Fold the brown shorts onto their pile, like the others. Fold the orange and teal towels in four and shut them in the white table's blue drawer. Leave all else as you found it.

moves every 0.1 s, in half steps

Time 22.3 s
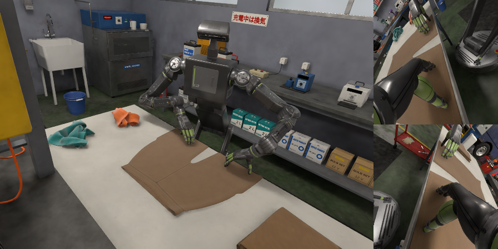C528 R517681548500600499556499417096t515488623i521606624m504606625r487607622l472604602e447656615 L583683484499600500584501445096t515512623i521394624m504394625r487393622l472396602e648623524

Lm501501501
Lt501499500
Rm500498501
Lt501500500
Lt500501500
R499504504502500501500m501498500
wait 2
Rt501500500 Lm501501501
hold
Rt501499500
hold
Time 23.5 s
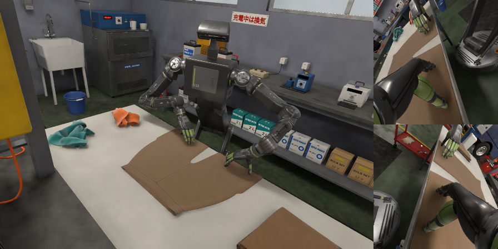C528 R517682548500600499556499417096t515488623i521606624m504607625r487607622l472604602e448656615 L583683484498600501584502445096t515513623i521394624m504394626r487393622l472396602e648623524

R498494501t500501500i500499500m501497501r500499500 L499494504t500499500i500501500r500501500
R496476499 L496476507499502496500
R492458494502498501500t499508502i500496501m500496500r500492500l500494503 L491458511t500498501i500501500m501503500r500502500l500501501
R489448489t499502501i500499501m499500500r500499500l500499501 L487448514499502496500m499502499
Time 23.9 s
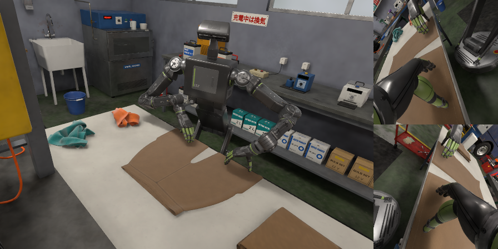C528 R516677548499600500557501418096t515490623i521604625m505603626r488603622l472603603e447655612 L583678485500600500583500445096t515512623i521396624m505396626r488395622l472396602e649621524

R481454483500498500500t500501501i500499501m499499500r500499500l500499500 L484452517t500497501i500502501m499502499r500502500l500502501
R472466475499498502500t500499500r500501500 L478464519499502498500r500502500
R462478467497498505500t500504501i500496501r500498500l500499501 L475474522500504500500t500495501i500505501r500503500l500502501
R453482459497498503500t500516503i500491502m500497500 L472478526t500489502i500507501m500502500
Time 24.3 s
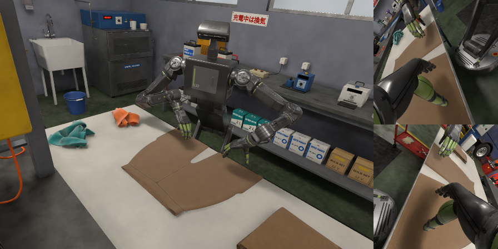C528 R510669542497600500558501419094t515492624i521600626m504602626r487602622l472602603e444650606 L578670488501600500582499443095t515508624i521399626m504398625r488397622l472398604e649619523

R445482451497498503500t500502500i500499499r500497500 L469480529500502500500t500493501i500502500r500503500l500502501
R439484446497498503500i500504498m500497500r500498500l500498501 L467480530500502500500t500483502i500507502m500506501
R436486441495498504500t500495498m500497499r500497500l500497501 L465482531500504500500t500499500i500501500m500502500r500503500l500502501
R433488438495498504500i500505498m500498500 L463486531t500489501i500508501m500504500l500502501
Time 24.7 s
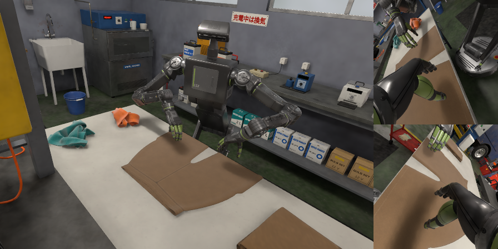C528 R497666529495600497559500419086t515496625i521595627m504598625r488599622l472599605e439644603 L571666494501600500581499441076t516494626i521406627m504402626r488401622l472400605e648620522

R431490438495498504500t500502500i500505498m500497500r500497500l501500500 L460488534500502500500t499508498i500499498r500503500l500503502
R431492438495498504500t500501500i500506498m500499500l500499501 L459488538t500499500i500499500
R433494440497498505500t500513502i500502500m500496500r500498500l500498501 L459490538500502500500t500486499i500505501m500506500r500503500l500503501
R436494443497498505500t500503500i501505498m500498500r500498500l500500501 L457492539501504502500t500498500i500502500m500502500
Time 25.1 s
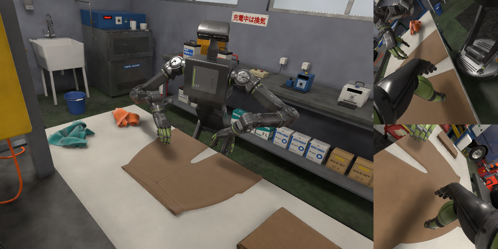C528 R482664515493600494561500421081t515500625i520596627m504596625r488596622l472597606e436639599 L562664502502600500580498440070t515491626i521407627m504406625r488404622l472404607e644623520

R441494446495498504500t500503500i500498499l500498501 L457494539t500490500i500508500m500504500r500503500l500502501
R447496450495498504500t500513500i500496501m500495500r500498500l500497501 L458496543500502500500t500512499i500497499m499500500
R455498457495498504500t500501499i500500499m500496500r500496500 L456498543500502500500t500508499i500499499m500502500r500504500l501503501
R460500461i500500499l500498501 L455498546500502500500t500499499i500500499m500503500
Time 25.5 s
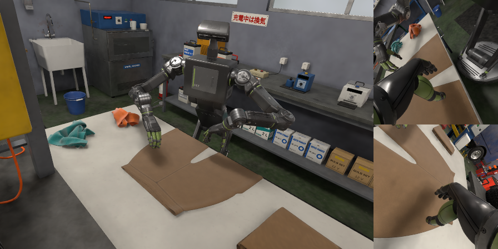C528 R470663503490599491562499422068t515510625i521595627m504591625r488593622l472594607e436636594 L553664511501600500579499438070t515494625i521410626m504408625r488407621l472407608e638627517

R465500464499498502500t500495499i500494498m500498500r500496500l500497501 L454500550500502500500t500501499i500501499r500503500l500503501
R468500465499498502500t500509500i500499501m500497500 L450500553t500492500i500504500m500504500l500501501
R469500465t501524498i500494501m500493499r500497500l500497501 L447502556501504502500t501480498i500512500m500509499r500503500l500502501
R469502465499500502500t499500500i500498500m500498500l500498501 L446502559t500495500i500504500m500502500l500502501
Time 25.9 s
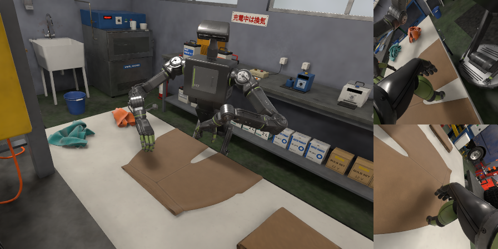C528 R463664495489599491563499422059t515515624i521592627m504587625r488589622l472591608e438634588 L542664522501600500577499437054t515484625i521416626m504415625r488411621l472409609e630633515

R472504466499498502500t500499500i500501499m500498500r500497500l500497501 L443502564500502500500t500507500i500499500m500501500r500504500l500503501
R474504468t500490501i500496499r500497500 L441502564500502500500m500498500l500502500
R474504468497498503500t500497500i500493499m500497500r500496500l500497500 L442504566t500505500i500500499m500501500r500503500l500503500
R477504469t500507499i500499500 L444504566500502500500i500501500
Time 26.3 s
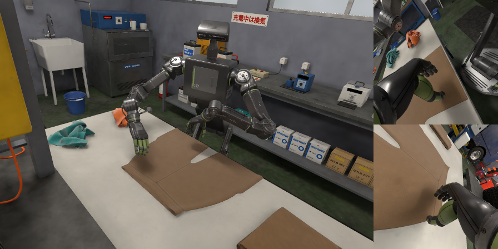C528 R457665488488599490564500423060t515511625i521587626m504585625r488586622l472588609e440631582 L531665534502600500576499435060t515490625i521416626m504415625r488414621l473413610e615640513

R481506470499498502500t500501500i500497500m500497500r500497500l500497500 L444504566t500497499i500501500r500503500l500503500
R481506470t501510499i500493500m500497500 L445504563501502502500t501481498i500509500m500505500
R482508472498498501500t501520497i500485499m500494499r500497500l500497500 L447506563501504502500t500498500i500502500m500501500r500504500l500503500
R484508473497498503500t500501500i500499500m500499500 L448508560t500486498i500509499m500507499
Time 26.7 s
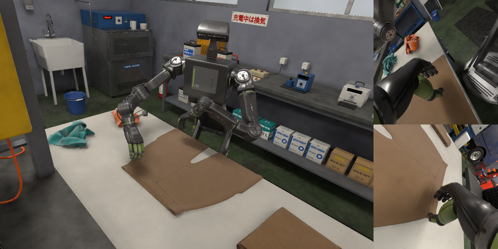C528 R452667480487599489565499424040t516523623i521577625m504580625r488582622l472584609e444629576 L517666550502600500575499434044t516479624i521422625m504419625r488418621l473417609e599646514

R485510475t499492501i500501500m500499500r500497500l500497500 L452510557500502500500t499506500i500499500m500503500r500503500l500502500
R487514475 L454514552i500499500
R490522478i500499500m500499500r500498500 L461524546t500507501i500498501l500501500
R493530481t500499500 L466536543l500501500
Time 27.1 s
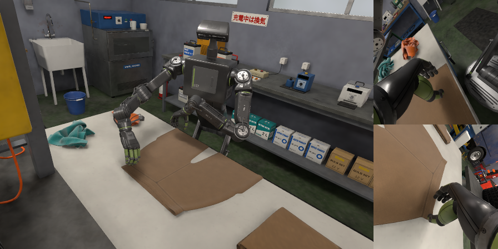C528 R448671474487598488565499424048t515516624i521578625m504579625r488579622l472581609e449626570 L506670561502600500574498433048t515484624i521422625m504422625r488421622l472419609e586650518

R496534485 L475540536
R499530488 L480536526
R500518494 L488524516
R502506499 L496508507
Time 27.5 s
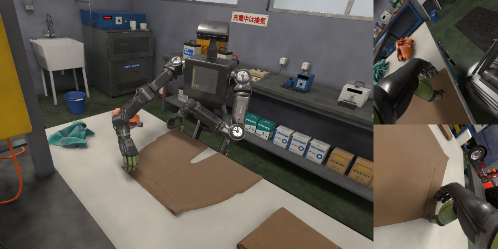C528 R447678471486598488565499424047t515516624i521578625m504579625r488579622l472581609e453625565 L501678567502600500574498433047t515484624i521422626m504422625r488421622l472419609e583654523

R502498501500498500500
L502498501
hold
hold
hold
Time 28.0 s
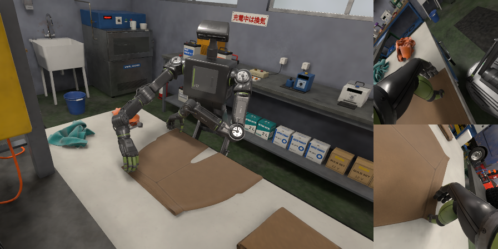C528 R447678470487598488566499425047t515516624i521578625m504579625r488579622l472581609e454625565 L501678567502600500574499433047t515484624i521422626m504422625r488421622l472419609e583654523

hold
R503498503 L504500501
hold
R502496501
R502496501
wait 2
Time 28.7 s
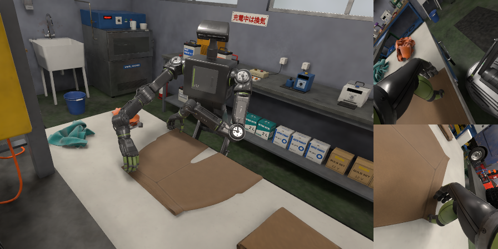C528 R447678470487598488566499425047t515516624i521578625m504579625r488579622l472581609e454625565 L502679567502600500574499433047t515484624i521422626m504422625r488421622l472419609e583654523

R501502502 L501504502
R501508502 L499512504
R502510501 L497514505
R502512501 L497512505
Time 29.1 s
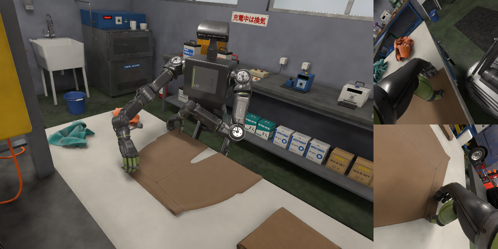C528 R447679470487598487566499425047t515516624i521577625m504579625r488579622l472581609e455625564 L501681568502600500574499433047t515484624i521422626m504422625r488421622l472419609e583655524

R501512502 L499512502
L502510499i500499499
R501510504i501502500
R501508504t501500500 L502508499
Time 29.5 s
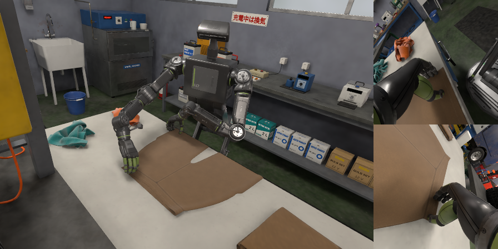C528 R447679470487598487566499425047t514515624i521576625m504579625r488579622l472581609e455625564 L501682568501600500574500433047t515484624i521423625m504422625r488421622l472419609e584655524

Ri501503500 L502506499
Ri501503501 Li501498501m500499501
L502504499
hold
Ri500504501 Li500498500
R501508504
Li500497500m500498501
hold
Ri500501500r500496500l500496500 Lt500499500i500499501m500499501r500505500l500505500
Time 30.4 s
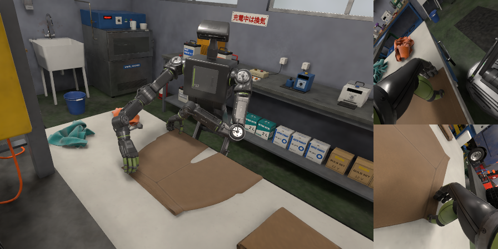C528 R447679470487598487566498425047t515516624i521577626m504579625r488579622l472581609e455625564 L501682568501600500574500433047t515484624i521422625m504423625r488421622l472419609e583655524

R502508501t501514498i500493499m500497500r500494500l500494500 L504504499t501487498i500506500m500503500r500507500l500506500
R504508501t502528494i500485498m500493499 L505504496t502473494i499514498m500507499
R504506501t504541485i500477494m500488497r500496500l500496500 L505506496t504460486i499523495m500512497r500504500l500503500
Rt504535485i500477494m500487497r500495500l500495500 L505504496t503467486i499521494m500513497r500505500l500505500
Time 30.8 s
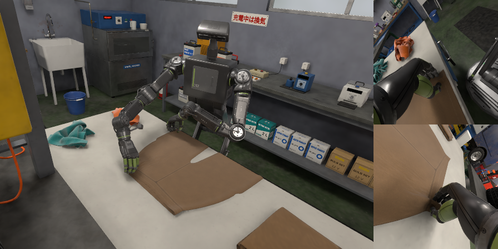C528 R448680470487598487566499425011t517542619i521564623m504571624r488572622l472575609e456625563 L501682568501600500574499433010t517458618i520436623m504430624r488428622l472425609e584655524

R503504503t501516493i499485496m500490498r500492500l501492500 L506502498t501486495i500512497m500509499r500507500l500508500
R502504501t500507498i499488497m500495500 L506502498t500495499i500508498r500507500l500507500
R502506501t499500501i500493499m500499501r500498500l500498500 L506504498t500502502i500505499m500500501r500503500l500503500
R502506501t498489505i500500501m500502502r500502500l500501500 L505504496t498513505i501499501m500497502r500499500l500499500
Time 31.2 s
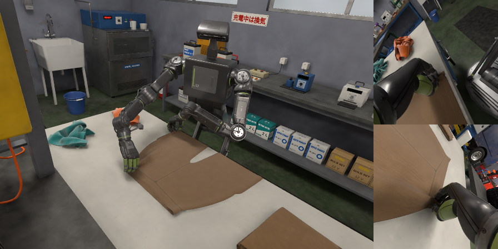C528 R448680469487598487566499425003t518545618i521562624m504564623r488565622l473567609e456624563 L502682567501600500574499433000t517453618i520438624m504437623r488436622l472433609e585655524

R504506501t497482506i500505502m500504502r500503500l500503500 L505504496t498521507i501495502m500495502r500496500l500496500
R504508501t498485505i500505502m500501502r499500500l500501500 L505506496i501495502m500497502r500499500l500499500
R504508501t499489503i501506502m500500501r500499500 L505506496
R504508501t500497501i501504501r500496500l500496500 L505506496t500504501m500498501r500504500l500504500
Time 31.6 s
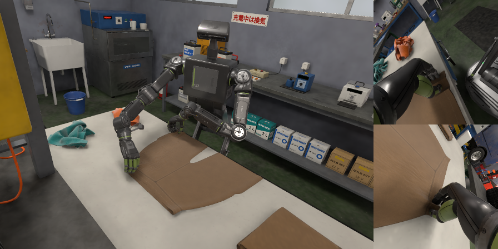C528 R449679469487598487566499425020t515529624i521563625m504566626r487567622l472569609e457624562 L502682567501600500574500433019t515470624i521436625m504435625r488433622l472431609e585655523

Rt501507499i500499500m500498499r500493500l500493500 L505506496t500493499i500502500m500501500r500506500l500506500
R502508501t502515496i500494499m500497499 L507506496t501483495i500507498m500504499
R504508501t503526491i499489497m500494498 L507506496t503470488i499515495m500508497
Rt504532484i499483493m500491496l500498500 L505504496t505465480i499520492m500511496
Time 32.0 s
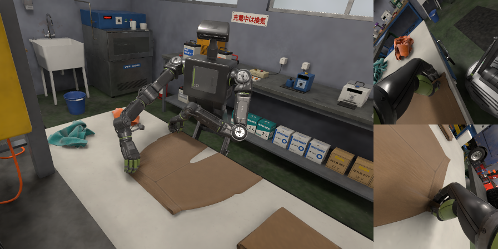C528 R450680468487598487566499425005t516541622i521559624m504563624r487560622l472562609e458623561 L503682566501600500574499433002t516456620i521441624m504438623r488439622l472437609e586655523

R503506503t504531482i499482492m501490496r500499500l500498500 L505502496t505471483r500501500l500502500
Rt504531482i500481492r500498500 L505504496i499519492m500508497r500502500
R502506501t505532481i500480492l500499500 L505504496t505471482i499521492m500508497r500503500l501503500
R504506499m500491497r500498500l500498500 L505504496t505470482m501509497
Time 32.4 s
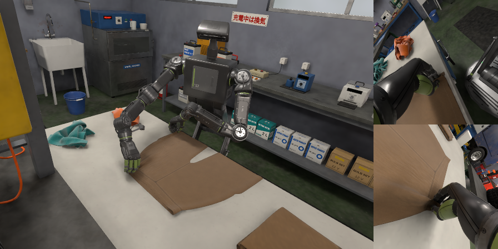C528 R450680468487598487566499425002t517543621i521559624m505560624r487558622l472561609e458623561 L503682566501600500574499433000t515455620i519439624m504441623r488441622l472439609e587655523

R506506498t504533480i499478491r500498500 L505504496i501522491r500502500l500502500
R504506499l500498500 L505504495t506469481i502523491m501509497r500502500l500502500
Rm500490496r500498500 L505506495r500502500
R502506501t507534480i503477491l500498500 Li504524490m500510496l500502500
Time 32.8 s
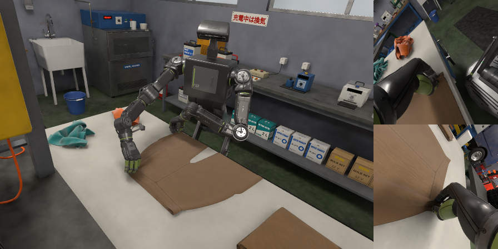C528 R451680467487598487566499425001t514543621i517559624m504559624r487556622l472558609e459622560 L504682565501600500574499433000t513455621i516439624m504442624r488443622l472442609e588654523

R502506501t507534479 L505504496t507468480r500502500
Rt506535479i502476490m501490496r500499500 Lt507468480
Rm501489495r500499500l501499500 L504506501
Ri499476489 Li501525490
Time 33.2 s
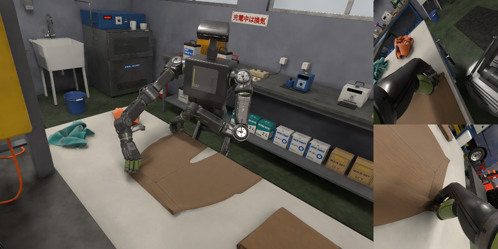C528 R451679467487598487566499425001t515543622i519559625m504559624r487555622l472557609e460622560 L504682564501600500574500433000t514455621i518439625m503442624r488445622l472443609e588654522

Rm501489495r500499500l500499500
R501506504t506536478 Lt506467480
Lt504467479m501510495r500502500l500501500
L504504501l500502500
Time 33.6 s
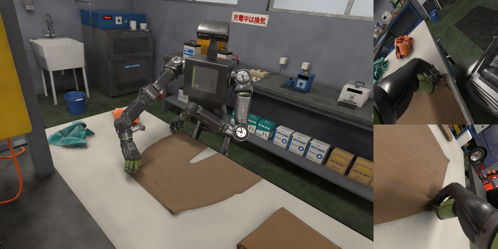C528 R451679466487598487566499425001t516543622i521559625m504559625r487554622l472556609e460622560 L504682564501600500574499433000t516454621i525443625m503442624r488446622l472444609e588654522

Rm500488495 Lt505467479m501511495
Li494522490
hold
R504504505501500502500i498475489 L505494496i495523489m501512495r500502499
R505500505499500502500r500499500 L508484492498500501500t506467479
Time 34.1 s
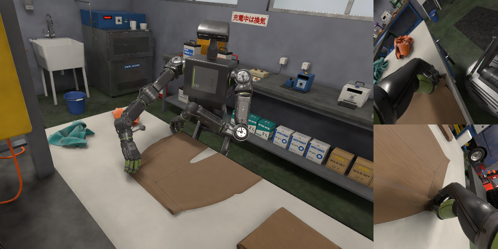C528 R451679466486598487566499425001t517543622i522559625m504559625r487554622l472556609e459623560 L505681564501600500574499433000t515453621i523442625m503442624r488447622l472445609e588654522

R505494503499498502500l500499500 L511470489
R507488502499498502500t504537477m501488494 L515460486i499526488l500501500
R509484502497498503500 L518454483
R509482502497498505500 L519454480501502502500
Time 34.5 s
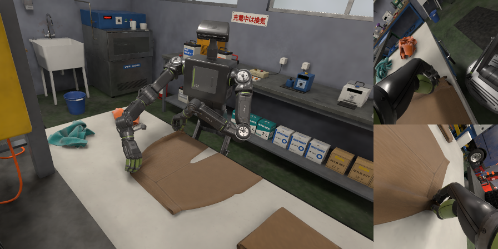C528 R452677466485598485567499426001t518543622i523559626m504559625r487553622l472555609e457625562 L507674561501600499574499433000t514453621i521441626m503442625r488448621l472446609e589651519

R508480500497498505500i496474488m500487494 L521454478
R508480498497500503500 L523454477502500501500m502513494
R506484498497500503500 L525458477503500503500
R506484498497498503500r500499500l500499500 L527458476
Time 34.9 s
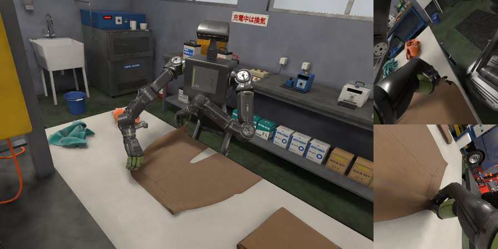C528 R453674466482597483567499426000t517544622i521560626m503558625r487553622l472555609e456625564 L512664555499600501574502433000t515453621i522441626m504442625r488448621l472446609e594646514

R508482498497498503500 L527458476502500501500
R508482498497498503500 L526460474502500501500
R508482498497498503500 L527460472503500503500
R508484498497500503500 L529462471
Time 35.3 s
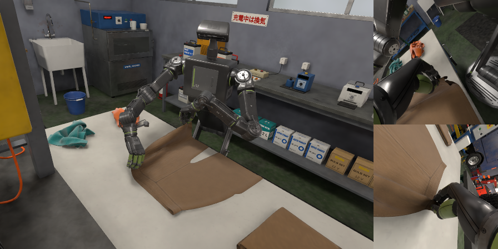C528 R455671465480596480569499427000t517544622i521560626m503558625r487552622l472554609e455625564 L518655549496600503574505433000t515453621i522441626m505442625r488448621l472446609e600642511

R510484497497500503500 L532464472502500501500
R508486498497498503500 L531464471502500501500
R508486498497498503500 L532466472502500501500
R506488498 L528472475501500502500
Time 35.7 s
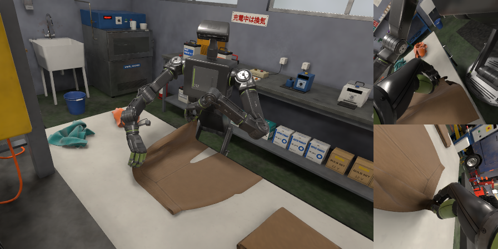C528 R456668463478595478569499428000t517544622i521560626m503558625r487552622l472554609e455625564 L525648542495600505574507433000t515453621i522441626m505442625r488448621l472446609e607637508

R504490499499500502500 L523478479501500502500
R504492499 L519482484
L510490493
hold
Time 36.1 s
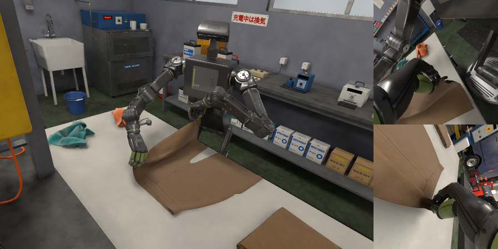C528 R457667463477595477569499428000t517544622i521560626m503558625r487552622l472554609e455624564 L529644538494600506574508433000t515453621i522441626m505442625r488448621l472446609e612634508

Ri498472487
L499498502
hold
Rt504536477
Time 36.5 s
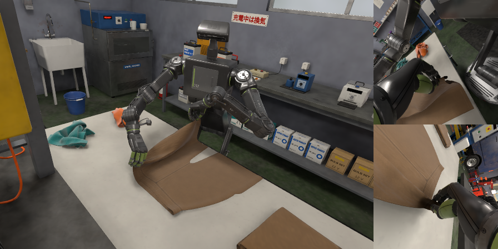C528 R457667463477595477569499428000t518544622i522560626m503557624r487552622l472554609e455624564 L529644538494600505574508433000t515453621i522441626m505442625r488448621l472446609e612634508

Rm502489495 L499498502
hold
hold
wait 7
B500501500
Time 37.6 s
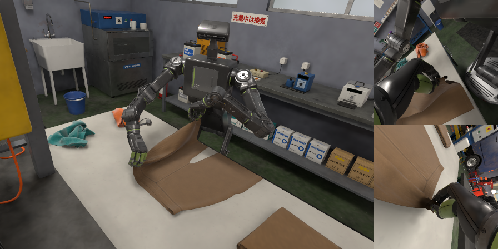C528 R457667463477595477569499428000t518544622i522560626m504557625r487552622l472554609e455624564 L528644538494600505574508433000t515453621i522441626m505442625r488448621l472446609e611634508

B502508500
B506520500
R506498498501498502500 B510532500
R510498493 B512542500
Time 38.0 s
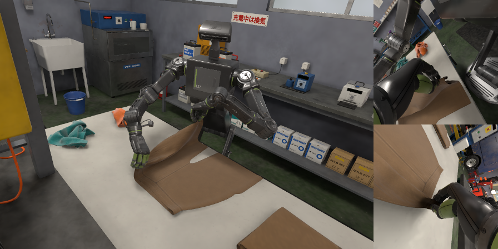C528 R462667458478595477570499428000t518544622i522560626m504557625r487552622l472554609e461624558 L533644534495600505574507433000t515453621i522441626m505442625r488448621l472446609e617634502

R507498496501500502500 L507500496 B514550501
B516554500
B517556500
B517556500
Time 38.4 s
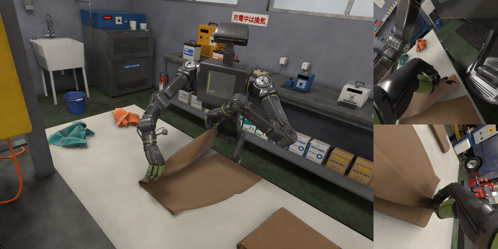C528 R480667440477595477570500428000t518544622i522560626m504557625r487552622l472554609e479624541 L552645516494600505574508433000t515453621i522441626m505442625r488448621l472446609e635634485

B516553500
B514546500
R499496504 B511539501
B508529501
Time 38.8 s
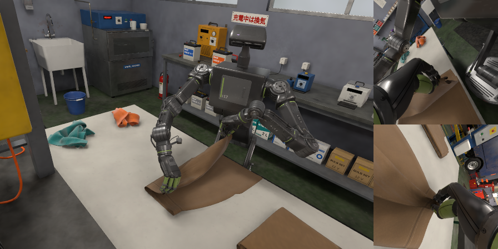C528 R497667424477595477570500428000t518544622i522560626m504557625r487552622l472554609e494624526 L568645500494600506574508433000t515453621i522441626m505442625r488448621l472446609e651634470

B505517500
hold
hold
hold
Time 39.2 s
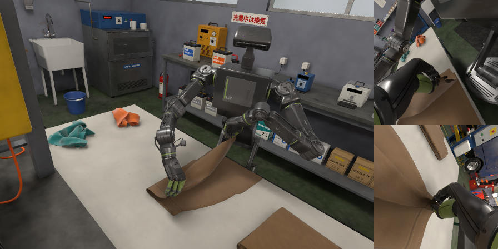C528 R499667422477595477570500428000t518544622i522560626m504557625r487552622l472554609e497625523 L571644498494600505574508433000t515453621i522441626m505442625r488448621l472446609e653634467

hold
hold
hold
hold
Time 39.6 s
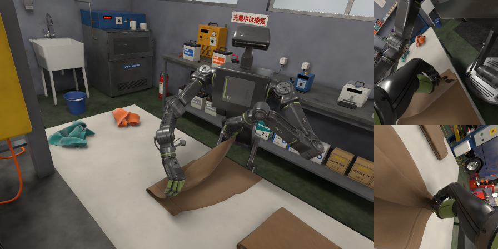C528 R500667422477595477570500428000t518544622i522560626m504557625r487552622l472554609e498624523 L571645498494600506574508433000t515453621i522441626m505442625r488448621l472446609e654634467

hold
hold
hold
hold
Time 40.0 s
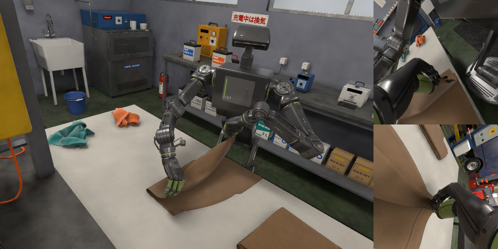C528 R499667422477595477570500428000t518544622i522560626m504557625r487552622l472554609e498624523 L571644498494600505574508433000t515453621i522441626m505442625r488448621l472446609e654634467

hold
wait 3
R502498501501500502500 L507502496503500503500
R502498499502500506500 L513508488506500507500
R504498499503500510500 L522512481509500510500
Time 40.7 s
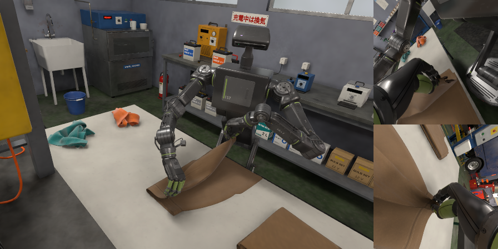C528 R500667421475594478570502428000t518544622i522560626m504557625r487552622l472554609e498624522 L572645496492599508574511433000t515453621i522441626m505442625r488448621l472446609e657635469

R502498499503500510500 L527516478512500513500
R502500499505500511500 L530520475513500515500
R503500497506500513500 L530522473514502515500
R503500497504498513500 L530524473514502515500
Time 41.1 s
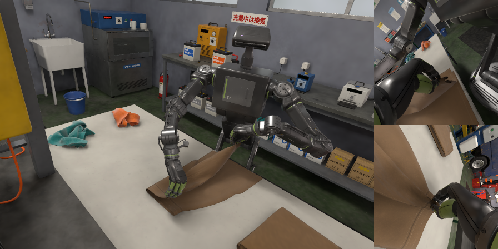C528 R500667421467593481569510428000t518544622i522560626m504557625r487552622l472554609e500622520 L578650491481597518571526435000t515453621i522441626m505442625r488448621l472446609e670637476

R501502498504498513500 L530526473514502515500
R501504498503500512500 L530528473514500515500
R503502497503500512500 L528528474514500515500
R504504499506500513500 L528530476512502513500
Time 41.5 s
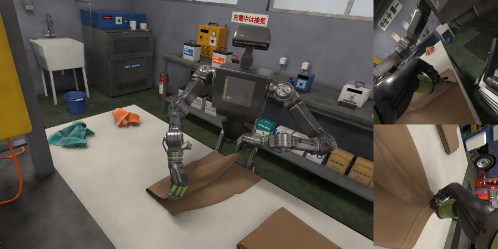C528 R500669419459590484568519429000t518544622i522560626m504557625r487552622l472554609e503620517 L584656485470591529567542438000t515453621i522441626m505442625r488448621l472446609e679638483

R504504499506498513500 L528530476512502513500
R503506497505498511500 L528532476512502513500
R503506497505498511500 L526534474510500512500
R503508497505498511500 L527536476510500512500
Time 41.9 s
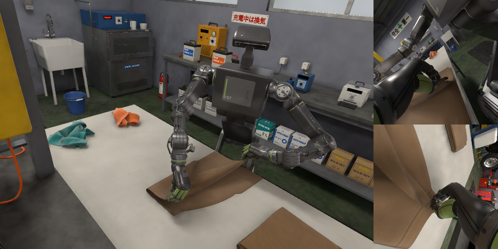C528 R501670418451586487567528431000t518544622i522560626m504557625r487552622l472554609e509618514 L590663479461584537561554442000t515452621i522441626m505442625r488448621l472446609e681641487

R504508499506498513500t503536477 L527538478511502511500
R504506499505498511500 L525538479511502511500
R504506499505500509500 L521534480509502510500
R502506499505500509500 L517526485507500509500
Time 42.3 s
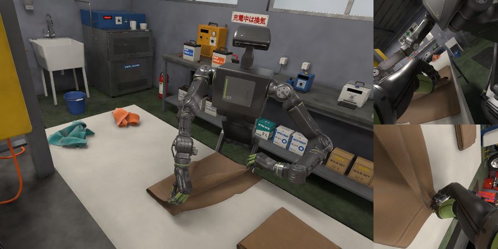C528 R501672417444582490565536433000t518544622i522560626m504557625r487552622l472554609e516614510 L596672474454577545555564447000t515452621i522441626m505442625r488448621l472446609e680644490

R501502502502498508500 L512520490504500505500
L507510496502500501500
hold
R499498504
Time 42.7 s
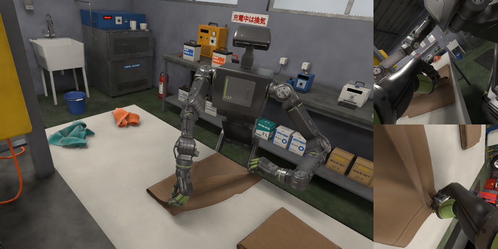C528 R501673417441581491564539434000t519544622i522560626m504557625r487552622l472554609e519613509 L597675472452574546554567449000t515452621i522441626m505442625r488447621l472446609e678646490

hold
hold
hold
hold
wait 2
